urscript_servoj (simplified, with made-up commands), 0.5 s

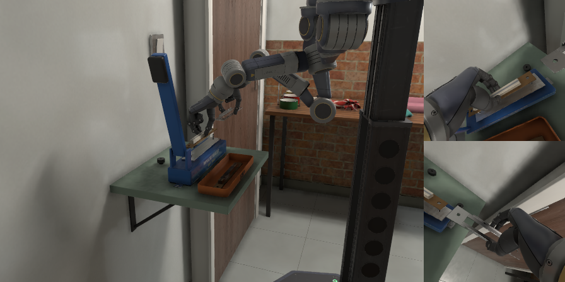R joints 63 -8 -57 128 -10 -86 3, 393 -233 137, 0 0 -100, 97 -25 0, 33, tips 15 22 124, 24 70 125, 6 70 125, -10 43 56, -22 42 51. L joints -86 70 103 101 -42 -52 -44, 466 -4 117, 1 0 -100, -97 25 -1, 9, tips 15 -34 123, 24 -58 125, 6 -59 124, -10 -43 56, -22 -42 51. Torso joints 689. Base. Camera 275 1174 477, 13 -94 -31, -99 -13 -1
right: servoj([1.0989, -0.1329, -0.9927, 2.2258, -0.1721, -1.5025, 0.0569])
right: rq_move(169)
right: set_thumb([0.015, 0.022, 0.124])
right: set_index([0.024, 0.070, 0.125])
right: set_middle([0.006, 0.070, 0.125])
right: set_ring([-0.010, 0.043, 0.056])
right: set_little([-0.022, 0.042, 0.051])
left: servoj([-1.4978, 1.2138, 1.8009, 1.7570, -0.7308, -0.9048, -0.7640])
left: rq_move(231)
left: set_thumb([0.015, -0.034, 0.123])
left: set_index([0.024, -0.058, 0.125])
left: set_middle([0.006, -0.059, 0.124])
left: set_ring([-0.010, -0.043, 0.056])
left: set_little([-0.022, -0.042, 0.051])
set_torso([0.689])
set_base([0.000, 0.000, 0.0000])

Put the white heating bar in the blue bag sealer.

right: servoj([1.0984, -0.1337, -0.9928, 2.2282, -0.1727, -1.5037, 0.0566])
right: rq_move(209)
right: set_thumb([0.016, 0.045, 0.118])
right: set_index([0.023, 0.060, 0.123])
right: set_middle([0.006, 0.057, 0.120])
right: set_ring([-0.011, 0.042, 0.056])
right: set_little([-0.021, 0.041, 0.052])
left: servoj([-1.5129, 1.2139, 1.8067, 1.7711, -0.7301, -0.9096, -0.7622])
left: rq_move(255)
left: set_thumb([0.017, -0.049, 0.118])
left: set_index([0.022, -0.049, 0.122])
left: set_middle([0.006, -0.053, 0.122])
left: set_little([-0.021, -0.042, 0.051])
set_base([0.000, 0.000, 0.0002])
